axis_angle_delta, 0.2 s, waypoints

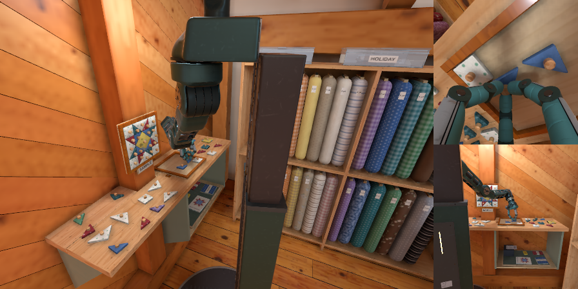R 245 -504 47, -6 -16 -98, 99 12 -8, 8, tips 0 -13 152, 10 6 151, -11 6 152. Base. Camera -25 555 635, 8 -90 -42, -100 -10 1

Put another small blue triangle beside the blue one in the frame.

position: 0.1 0.1 -1.0; rotation: -0.55 -0.76 0.35 0.1; gripper: 0.0; thumb: 0.0 1.3 -0.7; index: -1.4 -0.8 -0.9; middle: 1.5 -0.9 -1.0
base: 0.0 0.0 0.0
